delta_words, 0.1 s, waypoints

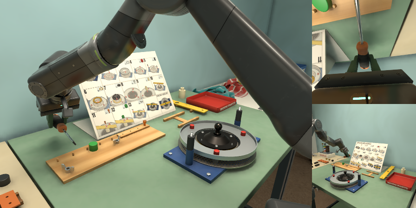R -316 310 658, -31 87 38, -77 0 -64, 32. Base. Camera 1239, 1 34 94, 100 -2 0

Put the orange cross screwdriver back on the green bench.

R left 37 down 15 away 45 cw 2 close 32 B500500500
